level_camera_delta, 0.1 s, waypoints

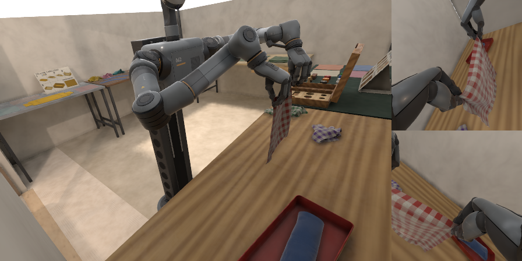R 247 250 627, 5 100 6, 83 -1 -56, 0, tips 17 41 123, 24 51 125, 6 48 125, -13 48 121. L 392 254 820, 0 100 0, -18 0 98, 0, tips 15 -40 123, 24 -51 125, 6 -52 125, -13 -48 121. Base. Camera 1379, -5 47 88, 99 11 0

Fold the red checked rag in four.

R465505522500499501500t504526489i499483492m500491495r500500500 L465504523501505501501t506474489i499517493m500508496r499500500 B500500500
